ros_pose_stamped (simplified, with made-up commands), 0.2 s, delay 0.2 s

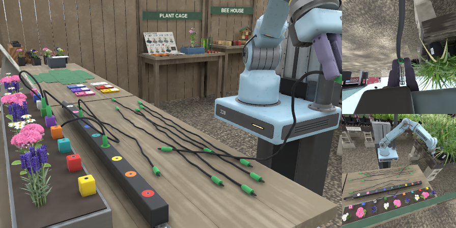R 485 547 284, 13 54 -83, -99 13 -7, 10. Base. Camera 886 799 352, -47 -83 -30, -87 49 0
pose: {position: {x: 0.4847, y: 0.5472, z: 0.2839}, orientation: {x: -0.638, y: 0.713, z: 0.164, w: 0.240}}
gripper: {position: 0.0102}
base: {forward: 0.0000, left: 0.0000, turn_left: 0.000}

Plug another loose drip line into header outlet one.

pose: {position: {x: 0.5400, y: 0.5126, z: 0.2594}, orientation: {x: -0.779, y: 0.605, z: 0.060, w: 0.153}}
gripper: {position: 0.0000}
base: {forward: 0.0001, left: 0.0000, turn_left: 0.000}
